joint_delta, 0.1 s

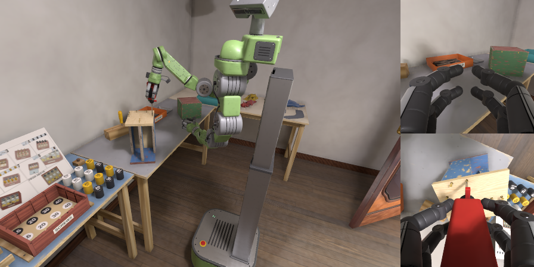R joints -19 21 68 41 114 155 22, 594 -14 1222, 23 9 -97, -35 94 0, 34, tips 19 -24 145, 18 26 145, -18 24 145, -18 -25 145. L joints -56 -12 40 41 31 31 46, 463 -252 981, 77 -64 0, -64 -77 0, 11, tips 18 14 147, 18 -14 146, -18 -14 147, -18 13 146. Torso joints 833. Base. Camera -99 1016 1620, 29 -83 -47, -93 -36 5

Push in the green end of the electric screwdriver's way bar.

R502497469515515486515485t499537481i500447466m500448466r500551466 L503502500500499496503501t500500500i500500500m500500500r500500500 T499 B500500500
